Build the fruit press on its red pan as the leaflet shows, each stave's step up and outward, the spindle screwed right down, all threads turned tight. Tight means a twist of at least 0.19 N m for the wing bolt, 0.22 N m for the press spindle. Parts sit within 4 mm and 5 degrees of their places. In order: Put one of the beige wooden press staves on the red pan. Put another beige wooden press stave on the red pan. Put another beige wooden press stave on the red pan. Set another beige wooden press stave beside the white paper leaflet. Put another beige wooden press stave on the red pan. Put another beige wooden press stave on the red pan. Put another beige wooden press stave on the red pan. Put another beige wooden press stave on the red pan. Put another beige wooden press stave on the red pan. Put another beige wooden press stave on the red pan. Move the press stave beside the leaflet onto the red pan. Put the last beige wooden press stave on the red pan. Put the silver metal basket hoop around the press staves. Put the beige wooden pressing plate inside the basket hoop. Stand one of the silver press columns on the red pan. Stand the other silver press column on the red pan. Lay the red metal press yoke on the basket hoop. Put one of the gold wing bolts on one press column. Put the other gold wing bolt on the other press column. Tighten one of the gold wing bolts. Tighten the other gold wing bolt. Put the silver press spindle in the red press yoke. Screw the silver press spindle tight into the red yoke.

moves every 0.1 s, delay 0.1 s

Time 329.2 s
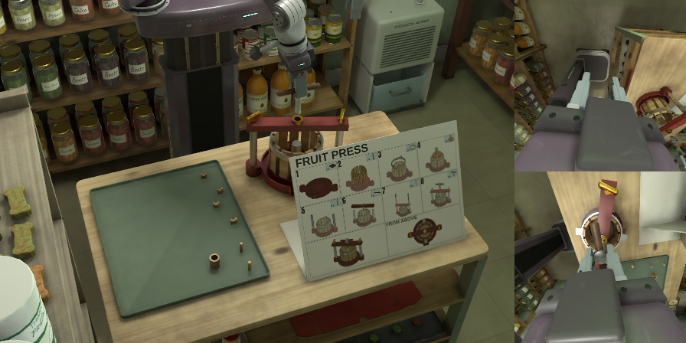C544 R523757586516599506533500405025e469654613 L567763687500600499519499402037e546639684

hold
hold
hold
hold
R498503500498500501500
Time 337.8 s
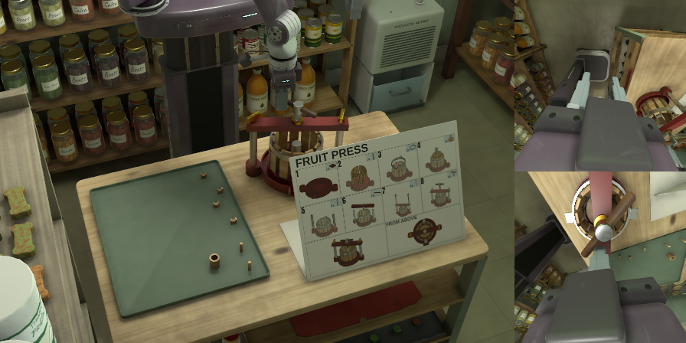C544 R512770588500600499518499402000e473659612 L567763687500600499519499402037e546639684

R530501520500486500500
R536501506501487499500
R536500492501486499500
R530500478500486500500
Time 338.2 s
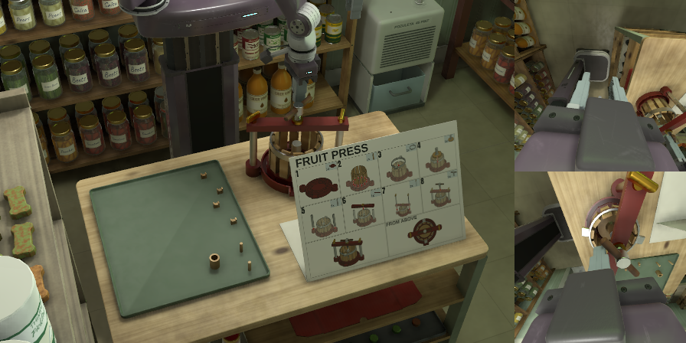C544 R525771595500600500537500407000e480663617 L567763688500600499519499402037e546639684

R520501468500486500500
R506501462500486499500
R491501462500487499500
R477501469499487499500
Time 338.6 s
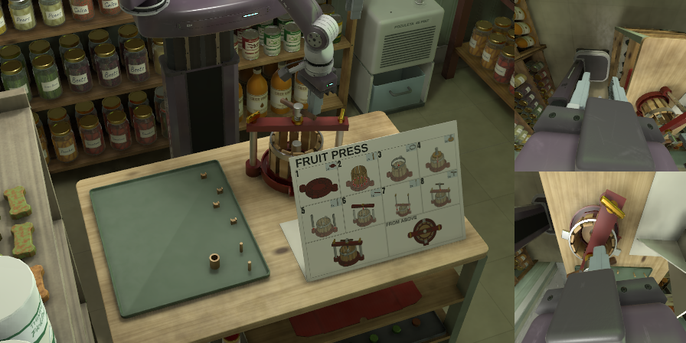C544 R532772581499600500556500417000e484672611 L567763687500600499519499402037e546639684

R466501480499486499500
R461500495499486499500
R461501509500486500500
R468501523500486501500
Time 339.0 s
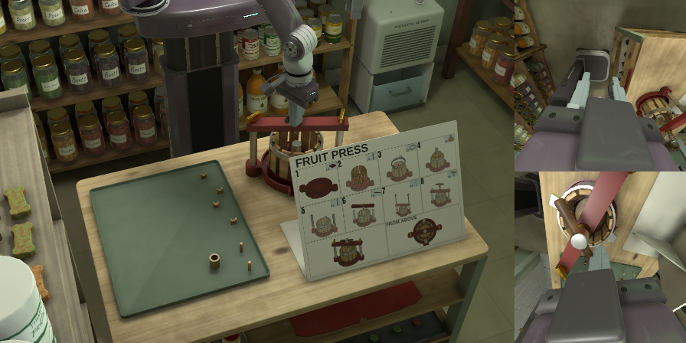C544 R518772575501600500572499430000e477668606 L567763687500600499519499402037e546639684

R477501533500486501500
R492501538500486501500
R506501538500487501500
R520501532500487501500
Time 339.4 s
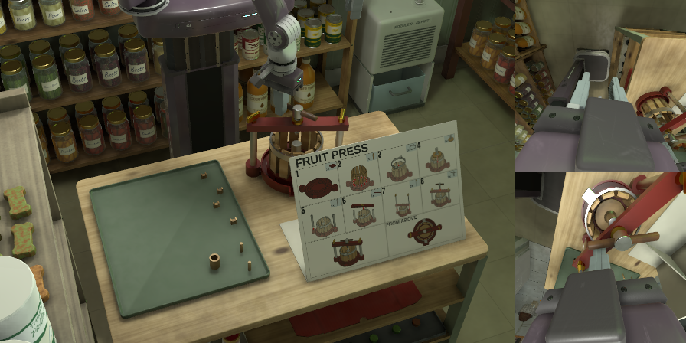C544 R512773588500600499585499447000e474661611 L567763687500600499519499402037e546639684

R531501521500486500500
R536501506501486500500
R536501492501486500500
R530501478500486499500
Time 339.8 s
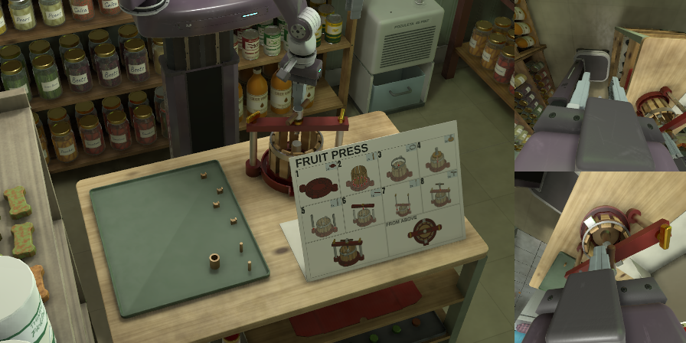C544 R525774595499600499594501465000e481665617 L567763688500600499519499402037e546639684

R520501468500486499500
R505500462500486499500
R493500464500487499500
R492500477
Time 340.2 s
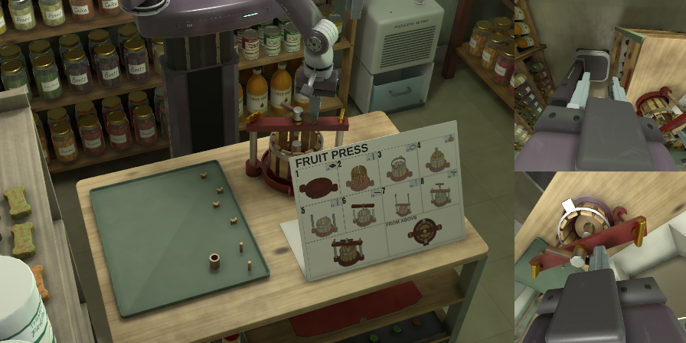C544 R532775581499600500599501485000e484674611 L567763687500600499519499402037e546639684

R495499492499498499500
R498492500
R499485502500500500540
R497481503500500500500
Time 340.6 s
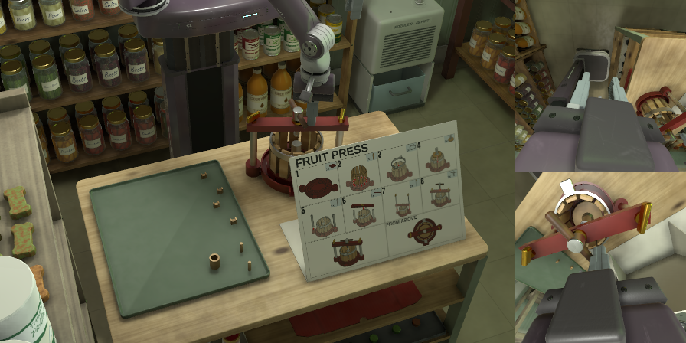C544 R530773577500600499599500489000e483674608 L567763687500600499519499402037e546639684

R493481505
R486488511
R480496516
R480500517
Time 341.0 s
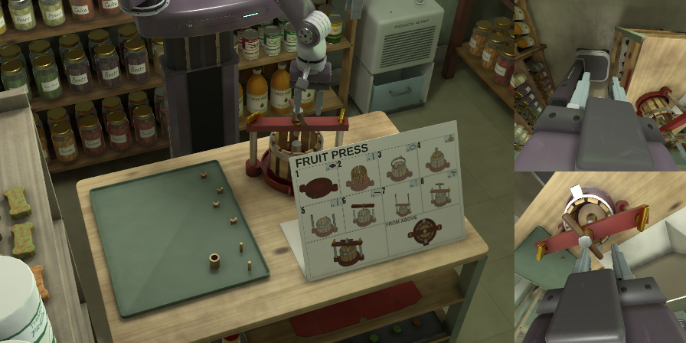C544 R527767580500600499599499489040e480667610 L567763687500600499519499402037e546639684

R484500513
R491500507
hold
hold
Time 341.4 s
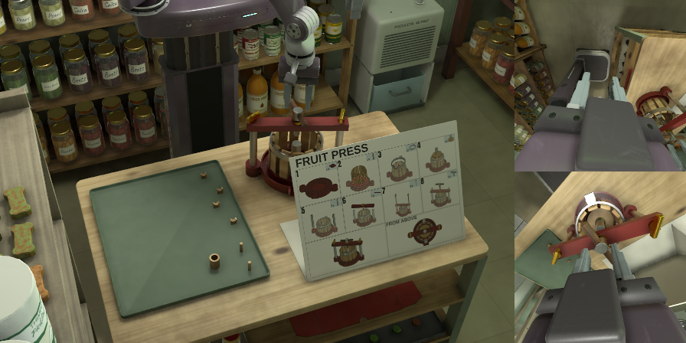C544 R522767585500600499599500489040e477662612 L567763687500600499519499402037e546639684

hold
hold
hold
R499501501500494500500
R499503500500487500500
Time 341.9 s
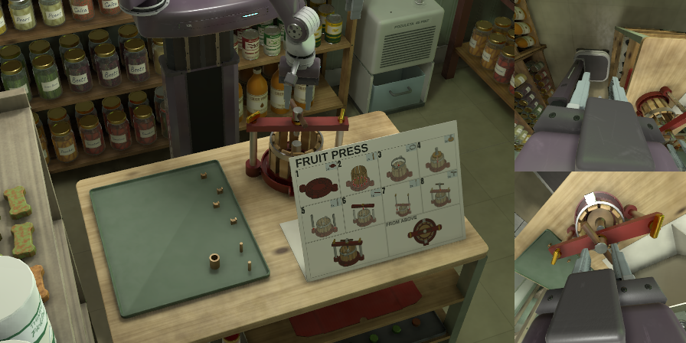C544 R522767585500600499599500489040e477662612 L567763687500600499519499402037e546639684

R500505499500480500500
R500507499500475500500
R500509500500478500500
R499511500500485499500
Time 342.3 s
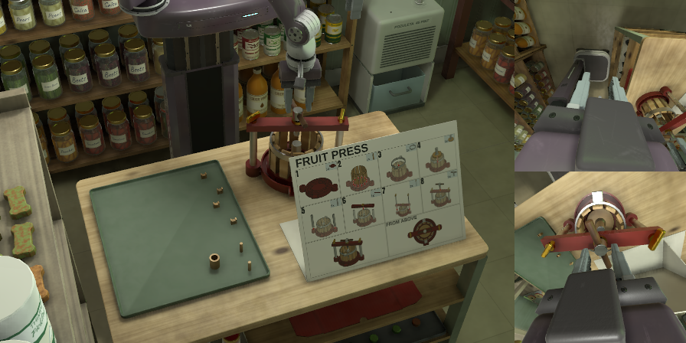C544 R522770585500600500599500517040e478664612 L567763687500600499519499402037e546639684

R499512500500493499500
R499511500500498500500
R499507500
R499502500500500500460
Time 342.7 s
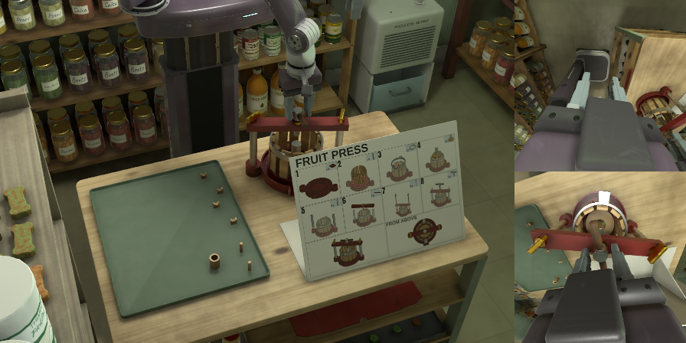C544 R522775584500600500595500530040e480668611 L567763687500600499519499402037e546639684

hold
hold
hold
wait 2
R498499501500523499505
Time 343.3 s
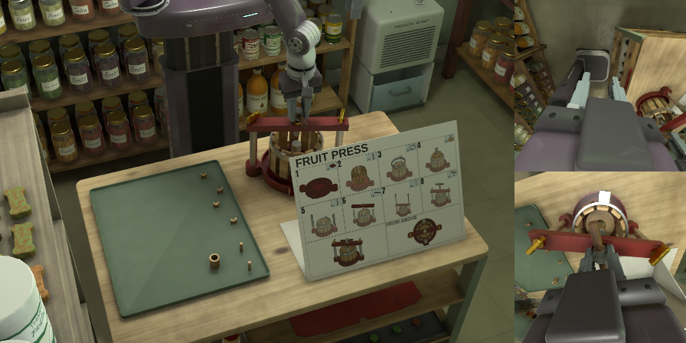C544 R522776584500600500595500530025e480668610 L567763687500600499519499402037e546639684

R498499501500545500500
R499500501500553500500
R499500501500554500500
R500500501500554500505
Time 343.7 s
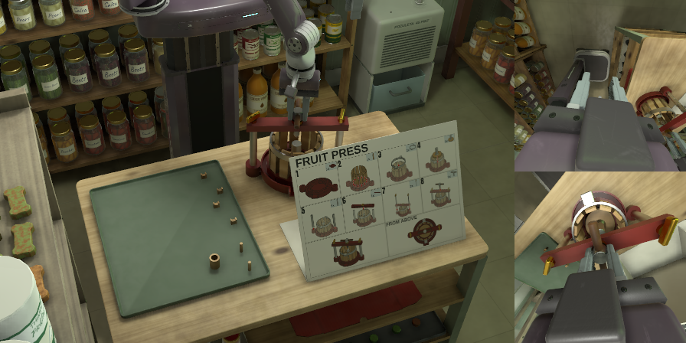C544 R522776584500600500598500479025e480668610 L567763687500600499519499402037e546639684

R500500501501554500500
R501500501501554499500
R501500500500553499500
R501500499500547500500
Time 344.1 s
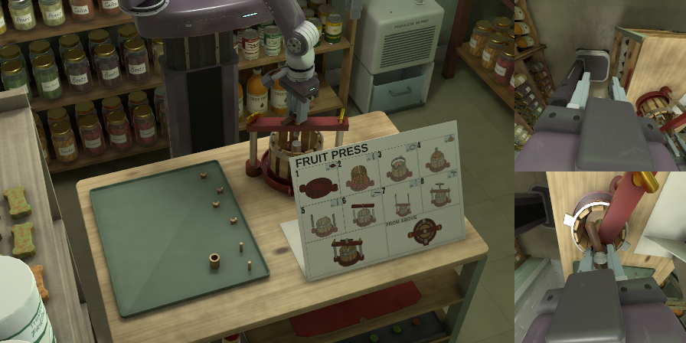C544 R522776585500600500553500415025e480669610 L567763687500600499519499402037e546639684

R501499499500540500505
R501499499500537499500
R500499499500534499505
R500499499500522499500
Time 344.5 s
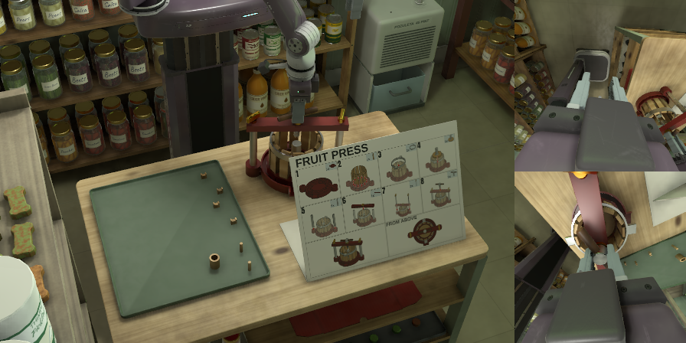C544 R522776585499600500494500400026e480669610 L567763687500600499519499402037e546639684

R500499498500510499505
R500499498500506499505
R500499499500504500505
R500499499499503500505
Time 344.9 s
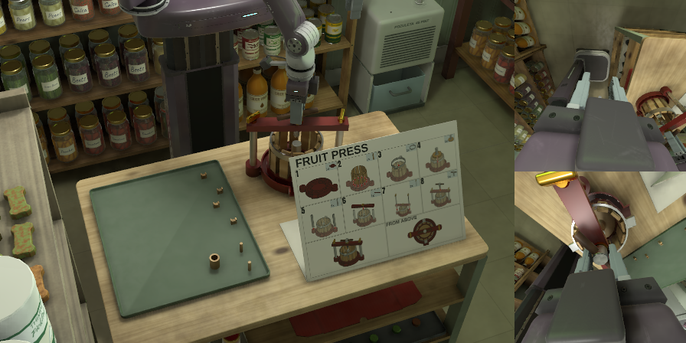C544 R522776585500600500477500403033e480669610 L567763688500600499519499402037e546639684

hold
hold
R500499498500502500521
hold
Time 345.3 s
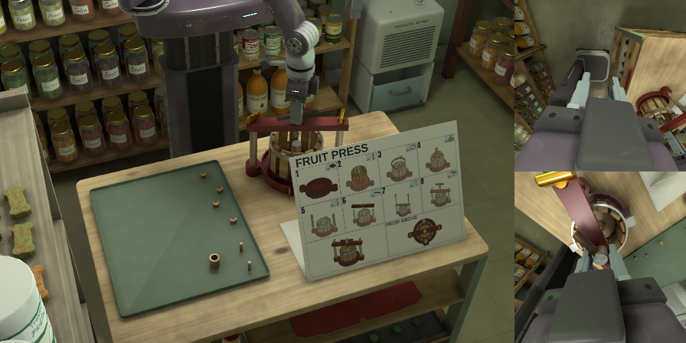C544 R522776585500600500477500403033e480669610 L567763687500600499519499402037e546639684

hold
R498499501
R498498501
R498492501
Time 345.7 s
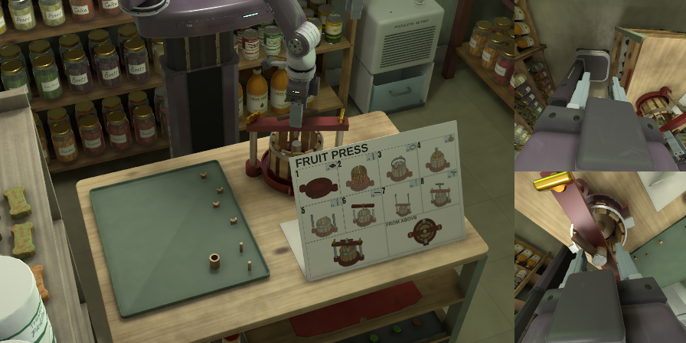C544 R522776584500600500475500403054e480669610 L567763687500600499519499402037e546639684

R498486501
R496480502
R492478505
R485482509
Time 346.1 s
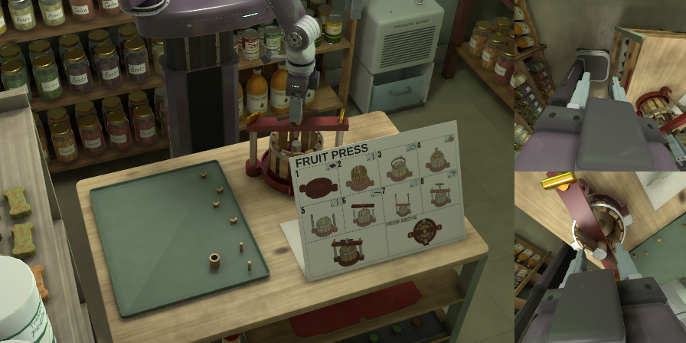C544 R522771585500600500475500403054e478665611 L567763687500600499519499402037e546639684

R477489514
R466492521
R457492526
R451491530
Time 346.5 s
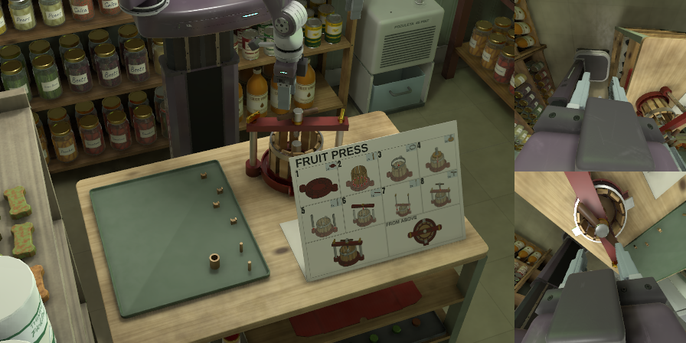C544 R513766590500600500475500403054e472656615 L567763687500600499519499402037e546639684

R450490531
R454491528
R461493524
R472495517
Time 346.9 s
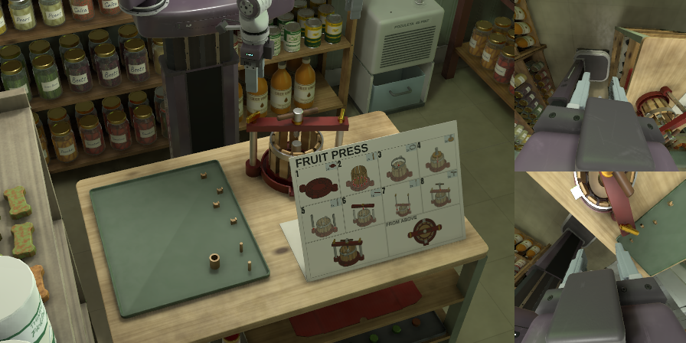C544 R493762603501600499475500403054e460645623 L567763688500600499519499402037e546639684

R483497510
R491498504
R497499501
hold
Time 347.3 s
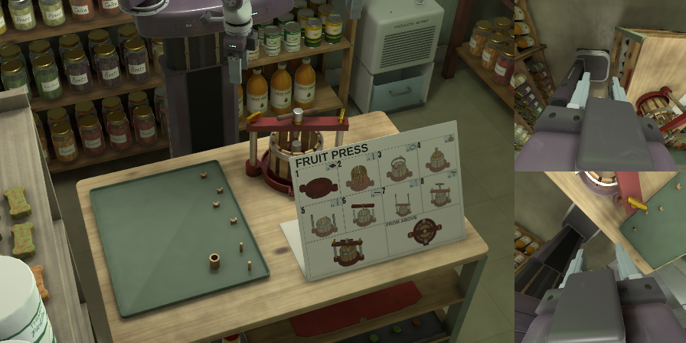C544 R485760608500600500475500403054e455642626 L567763688500600499519499402037e546639684

R499500500
hold
hold
R498500499
hold
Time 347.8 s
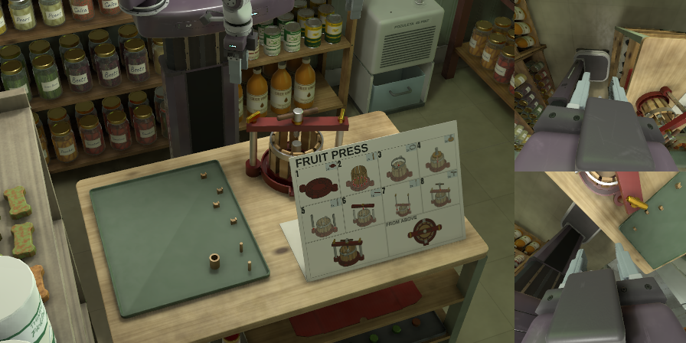C544 R485760608500600500475500403054e456642626 L567763687500600499519499402037e546639684

hold
hold
hold
hold
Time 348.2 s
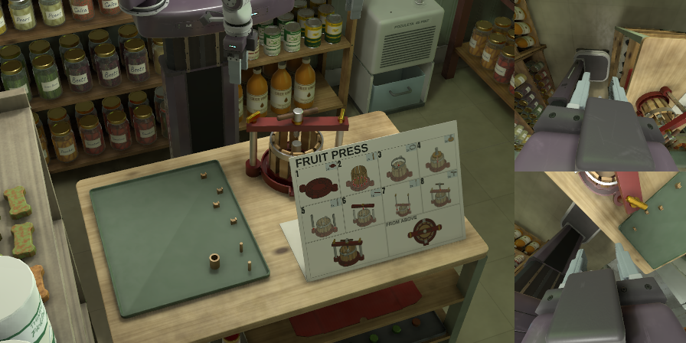C544 R485760608500600500475500403054e455642626 L567763687500600499519499402037e546639684

hold
hold
hold
